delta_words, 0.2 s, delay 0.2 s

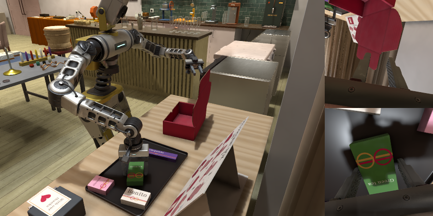R -105 642 718, 0 100 3, -100 0 -3, 72. L 211 428 1319, 16 28 -95, 99 0 16, 33. Base. Camera 1445, 0 45 89, 100 0 0

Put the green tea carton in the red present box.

R down 5 away 1 tipaway 0 close 6 L right 0 tipaway 0 B500500500
